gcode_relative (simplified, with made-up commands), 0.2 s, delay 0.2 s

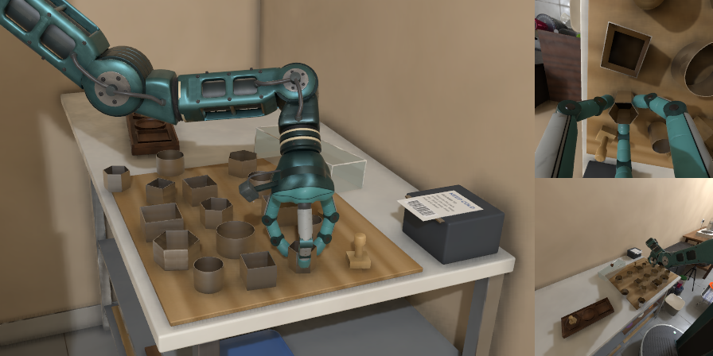R 197 -529 37, -2 -6 -100, 90 43 -4, 34, tips 0 -26 152, 22 13 152, -21 12 152. Camera -629 -808 541, 85 35 -40, 39 -92 2

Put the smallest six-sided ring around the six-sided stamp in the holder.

G91 G1 X0.0 Y-0.1 Z20.4 A0.0 B0.0 C0.0 S19.2
